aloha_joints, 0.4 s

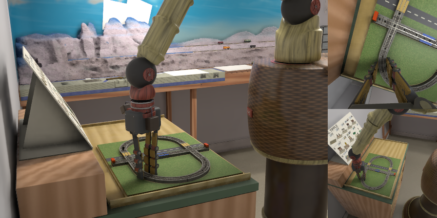R joints -31 46 33 66 0 35 -100, 600 342 43, 0 0 -100, -76 -65 0, 26. Torso joints 410. Base. Camera 595 1295 468, -5 -97 -25, -100 6 -3
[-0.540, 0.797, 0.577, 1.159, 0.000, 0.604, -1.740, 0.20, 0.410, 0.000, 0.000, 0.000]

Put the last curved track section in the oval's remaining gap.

[-0.540, 0.797, 0.577, 1.160, 0.000, 0.604, -1.740, 0.31, 0.410, 0.000, 0.000, 0.000]
